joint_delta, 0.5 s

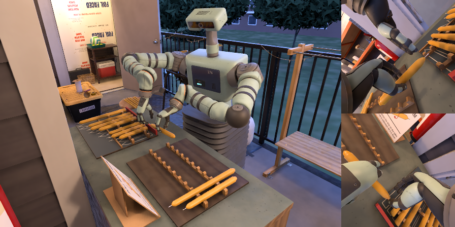R joints 101 44 -79 98 116 -99 107, 493 -43 978, -39 0 -92, 92 -1 -39, 25, tips 13 21 105, 18 58 105, 4 58 106. L joints 76 39 -67 125 65 -123 130, 483 32 949, 29 0 -96, -96 6 -29, 15, tips 13 -25 104, 18 -53 105, 3 -53 105. Torso joints 219. Base. Camera 1080 711 1468, -63 -64 -44, -70 71 -4

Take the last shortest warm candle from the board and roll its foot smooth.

R501483498490493505506499t500500500i500500500m500499500 L501453493485520423576485t502481494i499512496m500507497 B500500500
